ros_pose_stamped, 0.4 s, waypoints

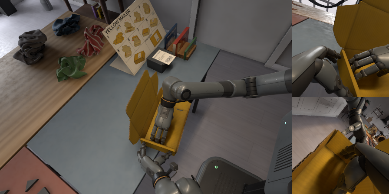R 484 32 32, 6 10 -99, -18 98 9, 96, tips 18 -20 118, 29 106 123, 6 107 124, -18 110 119. L 464 137 54, 14 -77 -62, -96 -25 9, 96, tips 15 10 122, 29 -105 124, 6 -102 125, -18 -103 121. Base. Camera 328 304 794, 36 -42 -83, -84 -53 -10
right_pose: {position: {x: 0.4837, y: 0.0322, z: 0.0323}, orientation: {x: -0.089, y: 0.994, z: 0.049, w: 0.037}}
right_gripper: {position: 0.0960}
right_thumb: {thumb_x: 0.0176, thumb_y: -0.0204, thumb_z: 0.1181}
right_index: {index_x: 0.0290, index_y: 0.1056, index_z: 0.1231}
right_middle: {middle_x: 0.0056, middle_y: 0.1072, middle_z: 0.1236}
right_ring: {ring_x: -0.0183, ring_y: 0.1100, ring_z: 0.1189}
left_pose: {position: {x: 0.4642, y: 0.1371, z: 0.0537}, orientation: {x: 0.724, y: -0.534, z: 0.319, w: 0.297}}
left_gripper: {position: 0.0960}
left_thumb: {thumb_x: 0.0149, thumb_y: 0.0104, thumb_z: 0.1225}
left_index: {index_x: 0.0290, index_y: -0.1050, index_z: 0.1238}
left_middle: {middle_x: 0.0056, middle_y: -0.1023, middle_z: 0.1249}
left_ring: {ring_x: -0.0176, ring_y: -0.1029, ring_z: 0.1212}
base: {forward: 0.0000, left: 0.0000, turn_left: 0.000}

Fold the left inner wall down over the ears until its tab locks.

right_pose: {position: {x: 0.4781, y: 0.0513, z: 0.0331}, orientation: {x: -0.090, y: 0.994, z: 0.041, w: 0.037}}
right_thumb: {thumb_x: 0.0174, thumb_y: -0.0168, thumb_z: 0.1201}
right_index: {index_x: 0.0299, index_y: 0.1140, index_z: 0.1191}
right_middle: {middle_x: 0.0056, middle_y: 0.1151, middle_z: 0.1210}
right_ring: {ring_x: -0.0181, ring_y: 0.1121, ring_z: 0.1185}
left_pose: {position: {x: 0.4651, y: 0.1337, z: 0.0532}, orientation: {x: 0.723, y: -0.534, z: 0.319, w: 0.299}}
left_thumb: {thumb_x: 0.0192, thumb_y: 0.0074, thumb_z: 0.1235}
left_index: {index_x: 0.0293, index_y: -0.1091, index_z: 0.1207}
left_middle: {middle_x: 0.0056, middle_y: -0.1020, middle_z: 0.1248}
left_ring: {ring_x: -0.0179, ring_y: -0.1031, ring_z: 0.1212}
base: {forward: -0.0001, left: 0.0000, turn_left: 0.001}
